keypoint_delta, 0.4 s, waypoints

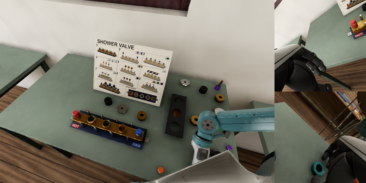R 236 619 112, 0 100 0, -29 0 -96, 26, tips 16 19 106, 17 75 107, 6 44 74. L -471 442 90, 0 100 0, 18 0 -98, 29, tips 15 -25 124, 24 -69 125, 7 -69 126. Base. Head -19 50. Camera 621, 0 77 64, 100 0 0

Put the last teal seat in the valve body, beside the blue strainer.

R500500500498500493502500507t501505500i500494500m500500500 Lt500500500i500500500 B500500500
